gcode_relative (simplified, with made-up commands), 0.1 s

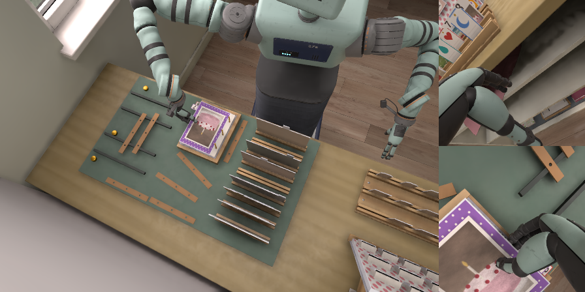R 395 -340 824, 12 69 -71, -13 -70 -71, 17, tips 13 25 104, 18 54 105, 4 54 105. L 287 383 721, -1 0 -100, -100 0 1, 81, tips 13 10 103, 18 -89 104, 3 -90 105. Base. Camera 839 -5 1832, -34 -19 -92, -26 96 -10

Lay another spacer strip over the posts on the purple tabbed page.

T1 G91 G1 X-1.4 Y-7.2 Z-0.1 A-4.5 B1.1 C-0.1 S16.7
